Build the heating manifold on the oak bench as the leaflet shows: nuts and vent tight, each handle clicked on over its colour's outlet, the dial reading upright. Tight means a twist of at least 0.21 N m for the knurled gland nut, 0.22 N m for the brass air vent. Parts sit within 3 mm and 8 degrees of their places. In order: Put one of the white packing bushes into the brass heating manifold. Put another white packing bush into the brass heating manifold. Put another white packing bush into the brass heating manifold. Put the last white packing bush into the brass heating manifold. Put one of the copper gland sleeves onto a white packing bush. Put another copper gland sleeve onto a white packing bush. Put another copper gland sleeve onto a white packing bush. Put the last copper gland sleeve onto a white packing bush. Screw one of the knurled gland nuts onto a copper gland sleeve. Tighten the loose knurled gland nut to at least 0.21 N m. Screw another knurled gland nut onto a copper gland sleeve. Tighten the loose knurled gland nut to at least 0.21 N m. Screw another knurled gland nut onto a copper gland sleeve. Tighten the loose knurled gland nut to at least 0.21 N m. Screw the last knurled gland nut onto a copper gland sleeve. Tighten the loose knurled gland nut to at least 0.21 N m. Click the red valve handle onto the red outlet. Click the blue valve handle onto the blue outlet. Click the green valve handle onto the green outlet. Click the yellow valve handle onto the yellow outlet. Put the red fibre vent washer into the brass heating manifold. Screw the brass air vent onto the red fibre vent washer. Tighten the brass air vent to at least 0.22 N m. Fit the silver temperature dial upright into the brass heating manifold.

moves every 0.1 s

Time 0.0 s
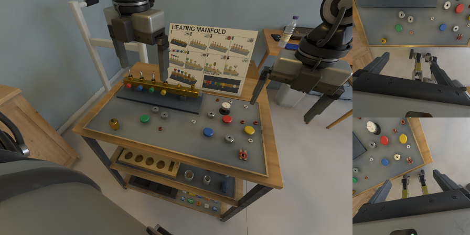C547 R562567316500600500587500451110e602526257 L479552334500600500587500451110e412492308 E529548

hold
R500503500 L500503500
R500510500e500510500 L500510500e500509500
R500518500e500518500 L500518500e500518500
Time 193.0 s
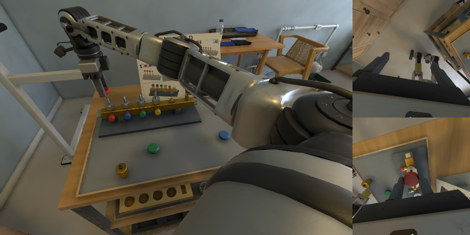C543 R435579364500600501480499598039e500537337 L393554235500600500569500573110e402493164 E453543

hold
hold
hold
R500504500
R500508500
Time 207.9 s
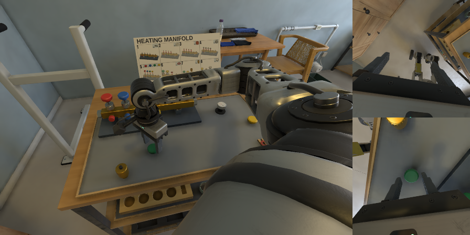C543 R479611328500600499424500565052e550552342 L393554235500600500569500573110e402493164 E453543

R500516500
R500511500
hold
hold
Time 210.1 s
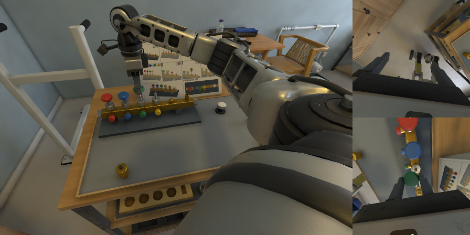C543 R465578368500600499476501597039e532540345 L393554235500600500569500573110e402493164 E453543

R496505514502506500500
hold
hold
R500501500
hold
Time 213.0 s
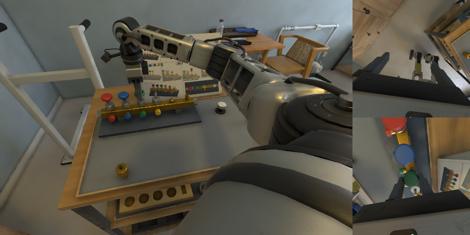C543 R464585370499600501480499598039e531543345 L393554235500600500569500573110e402493164 E453543

R501496500499500499514
hold
hold
R499500500
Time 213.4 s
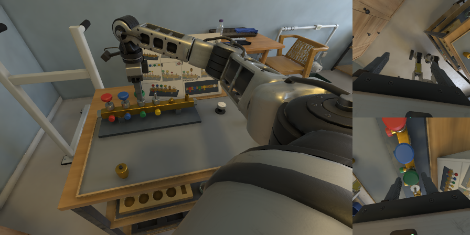C543 R464584371500600500480500598053e531543345 L393554235500600500569500573110e402493164 E453543

hold
hold
hold
R512492502
R525484505500501500500
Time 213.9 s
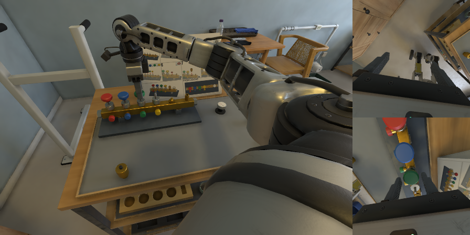C543 R466583371500600500480500598053e533542345 L393554235500600500569500573110e402493164 E453543

R541484505500502500500
R553489503499502500500
R560498501499502500500
R561506499500502500500
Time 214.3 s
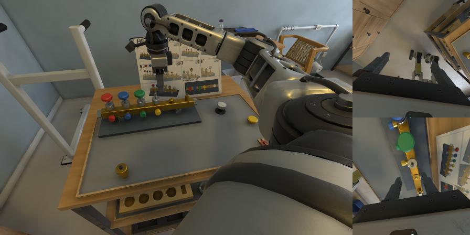C543 R488578372500600500483500598053e552540344 L393554235500600500569500573110e402493164 E453543

R561511498
R560513497499501500500
R559515496499502500500
R559516495500502500500
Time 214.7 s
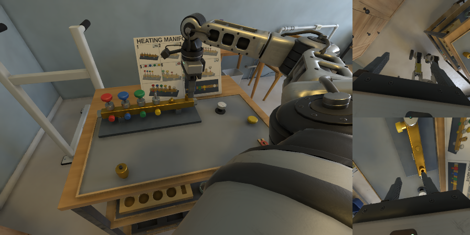C543 R515584371500600500485500599053e576536334 L393554235500600500569500573110e402493164 E453543

R558518495500502500500
R558519496e535481468
R558519496500502499500e529482468
R558519495e524485470
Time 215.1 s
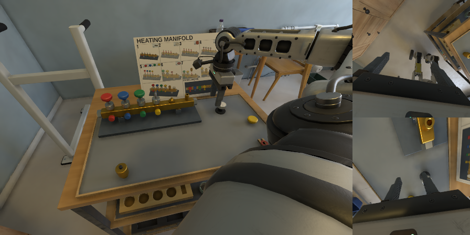C543 R541592369500600500488500599053e592527319 L393554235500600500569500573110e402493164 E453543

R558520494499502500500e519484472
R557521495e515487475
R557522495500502499500
R554520495501502500500
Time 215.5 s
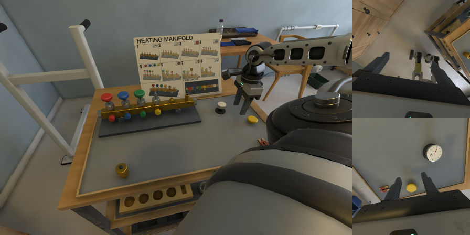C543 R566602367500600500491500600053e600521308 L393554235500600500569500573110e402493164 E453543

R544517495500502500500
R530512497
R515506498
hold
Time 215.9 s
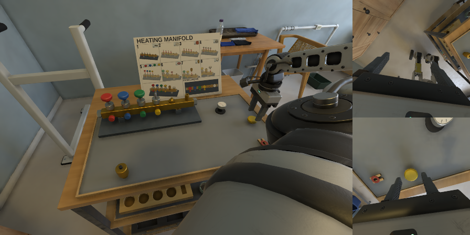C543 R580607365500600500492500600053e601520304 L393554235500600500569500573110e402493164 E453543

hold
hold
R499506500
R499513500
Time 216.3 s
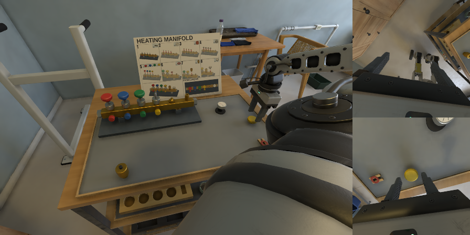C543 R580609365500600500492500600053e601520305 L393554235500600500569500573110e402493164 E453543

R500517500
R500517500
R500511500
R500504500
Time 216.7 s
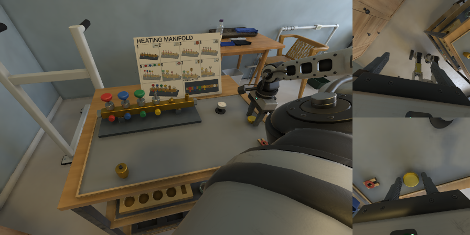C543 R580615365500600500492500600053e600521307 L393554235500600500569500573110e402493164 E453543

hold
hold
R500500500500500500478
hold
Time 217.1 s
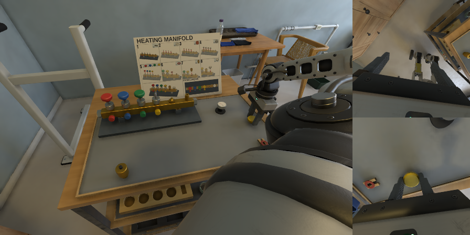C543 R580615365500600500492500600039e600521307 L393554235500600500569500573110e402493164 E453543

hold
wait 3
R490490501e502502497
R478479502
R464473503
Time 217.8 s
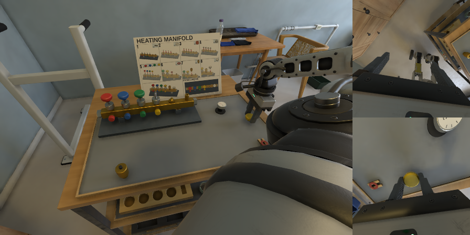C543 R576610365500600500492500600039e600521307 L393554235500600500569500573110e402493164 E453543

R452473504
R445474505
R443476505
R442478505
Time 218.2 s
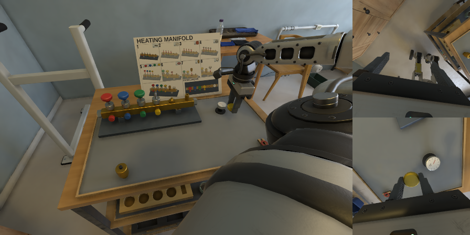C543 R553599367500600500492500600039e596524314 L393554235500600500569500573110e402493164 E453543

R442479505
R442480505
R442481505
R441482505
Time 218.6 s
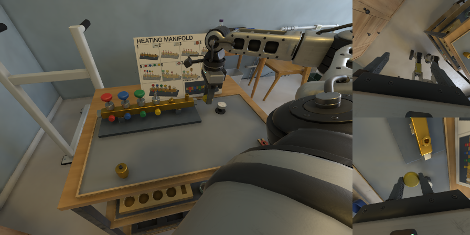C543 R527589369500600500492500600039e585532327 L393554235500600500569500573110e402493164 E453543

R441483505
R441483505e452515529
R440484505e449510525
R440486505e444505522
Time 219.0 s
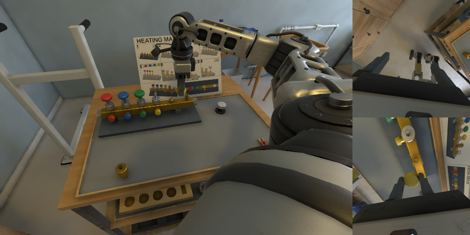C543 R500582372500600499492501600039e564539340 L393554235500600500569500573110e402493164 E453543

R442489505
R454494504
R469500502
R485501501
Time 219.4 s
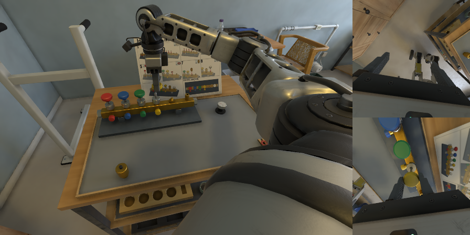C543 R480579373500600499492501600039e544540345 L393554235500600500569500573110e402493164 E453543

hold
hold
hold
R500505500
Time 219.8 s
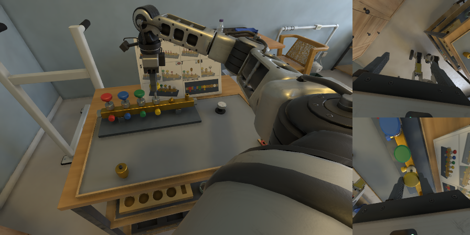C543 R479579373500600500492500600039e543540345 L393554235500600500569500573110e402493164 E453543

R500508500
R500510501
R500510500
R500509500
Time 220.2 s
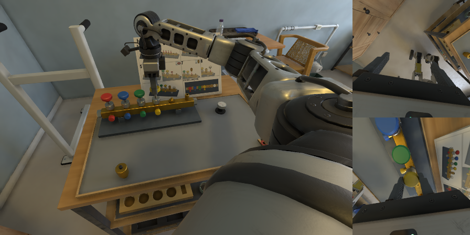C543 R479583374500600500492500600039e544541345 L393554235500600500569500573110e402493164 E453543

R500508500
R500505500
hold
hold
R500505500
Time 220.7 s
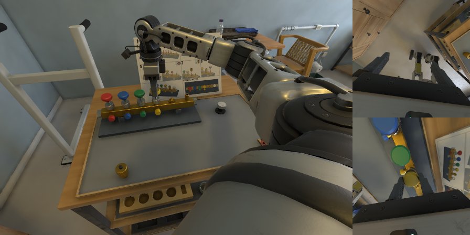C543 R479585374500600500492500600039e544542345 L393554235500600500569500573110e402493164 E453543

R500510500
R500514500
R500517500
hold
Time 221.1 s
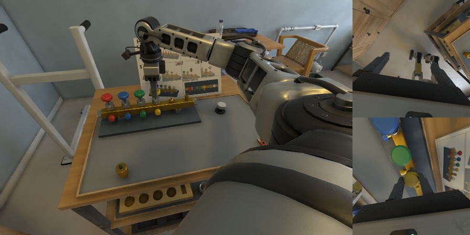C543 R479585374499600500492500600039e544542346 L393554235500600500569500573110e402493164 E453543

R500515500
R500506500
R500498500
R500496500
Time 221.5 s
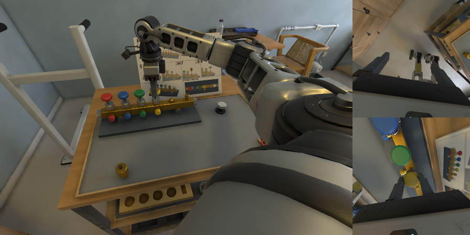C543 R479585373500600500492500600039e544542345 L393554235500600500569500573110e402493163 E453543

hold
hold
hold
R500495500500500500514
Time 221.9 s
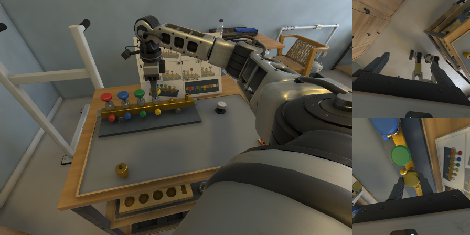C543 R479585373500600500492500600039e544542345 L393554235500600500569500573110e402493163 E453543

hold
hold
hold
hold
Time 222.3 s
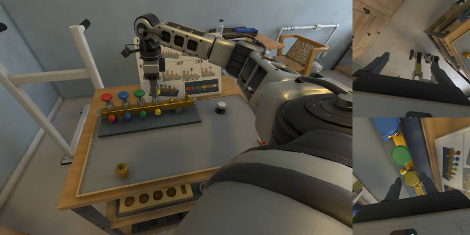C543 R479584374500600500492500600053e544542345 L393554235500600500569500573110e402493164 E453543

hold
R500501500
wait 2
R508488500500492500500
R518476500500483500500
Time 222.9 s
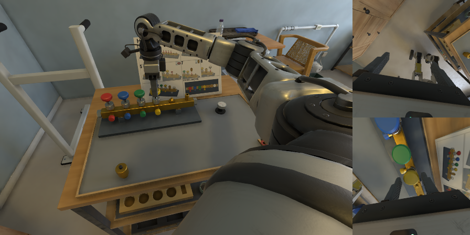C543 R480582373500600500488500599053e545541345 L393554235500600500569500573110e402493164 E453543

R533475496500479500500
R547483490500477500500
R555495485500477500500
R556507481500477500488
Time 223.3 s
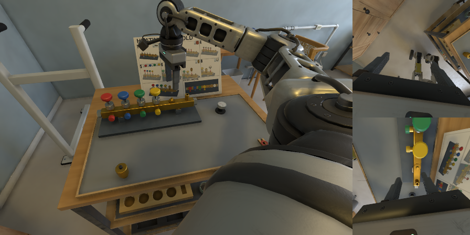C543 R499575370500600501455499589053e563537341 L393554235500600500569500573110e402493164 E453543

R556514479499476499500
R555517478499476499500
R554520478499477500500
R553521479499477500500
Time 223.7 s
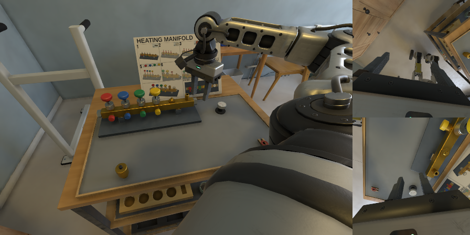C543 R523582360500600500426500568041e587531326 L393554235500600500569500573110e402493164 E453543

R553522479500477500500e537480456
R552523478500477500500
R551523478500477500500
R552524478500477500500
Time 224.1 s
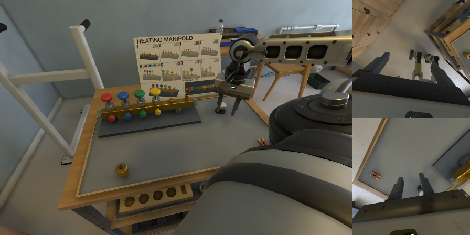C543 R546593351500600500407500538041e601522306 L393554235500600500569500573110e402493164 E453543

R551525479500476500500e515486459
R551525479500476499500e512490461
R551526478500477500500e508492465
R549525479499477500500e506492469
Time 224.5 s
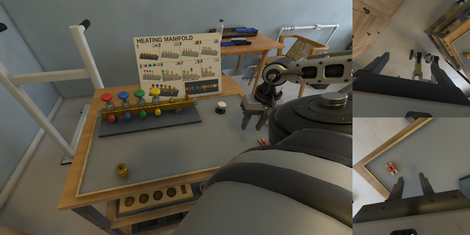C543 R569604341500600500400500503041e606516288 L393554235500600500569500573110e402493164 E453543

R538520483500480500500e503496479
R526514489500484499500e502499487
R513507495500491499500
R504502498
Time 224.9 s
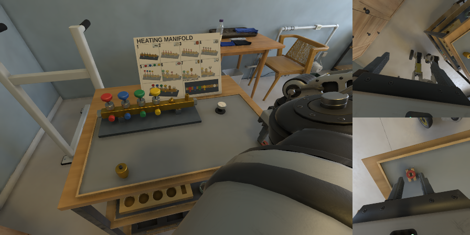C543 R581611335500600500402500480041e607515282 L393554235500600500569500573110e402493164 E453543

hold
R500500500500500500500
hold
hold
R500506501
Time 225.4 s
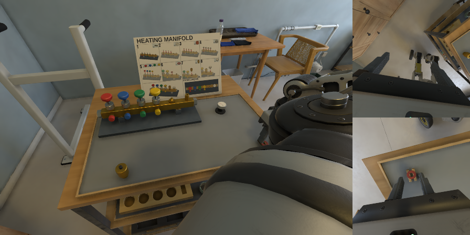C543 R582611335500600500402500479041e607515281 L393554235500600500569500573110e402493164 E453543

R500512501
R500511500
R499507500
R500504499
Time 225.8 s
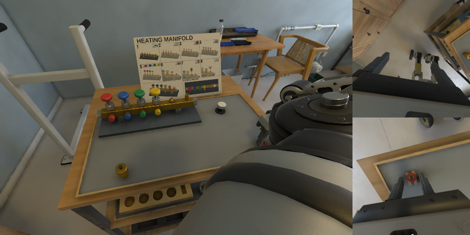C543 R582615335500600500402500479041e607517284 L393554235500600500569500573110e402493164 E453543

R500502500
hold
hold
R500500500500500500477
hold
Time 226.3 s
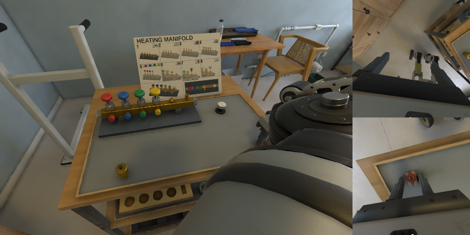C543 R582615335500600500402500480026e607517284 L393554235500600500569500573110e402493164 E453543

hold
hold
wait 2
R497487502500487500500
R491473504500473500500
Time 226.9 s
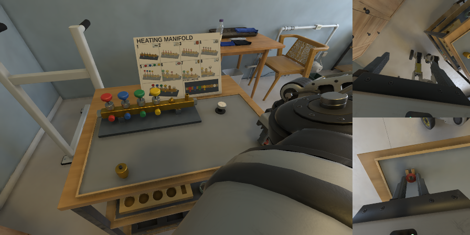C543 R580611336500600500406500466026e607516284 L393554235500600500569500573110e402493164 E453543

R477468510500467500500e499496501
R463469518500465500500e497503517
R453473522499464500500e495507530
R449478523499464500500e492511539
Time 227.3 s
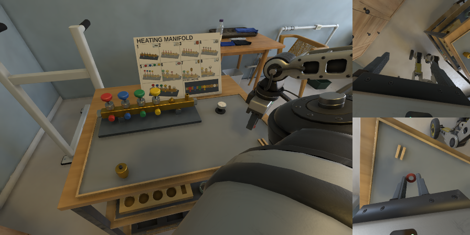C543 R564598344500600500437500422026e606516290 L393554235500600500569500573110e402493164 E453543

R448483524500464500500e488515544
R448486526500465501500e484517546
R447488526500465501500e478520548
R447489525500464500500e474523547
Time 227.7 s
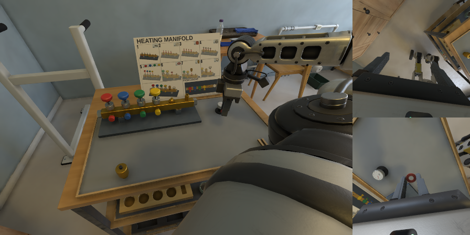C543 R540592355500600499487499401026e599524310 L393554235500600500569500573110e402493164 E453543

R447491525501464500500
R446492526501465500500
R446494525500465500500
R446495525500464500500
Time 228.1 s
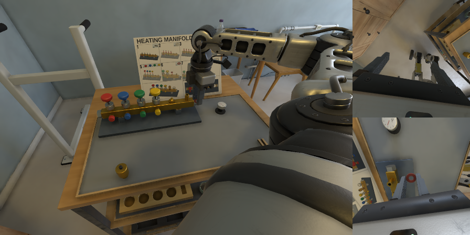C543 R516589366500600499541499409026e582534330 L393554235500600500569500573110e402493164 E453543

R447497526500464501500
R449499525501465501500
R460503519501470500500
R473506512501476500500
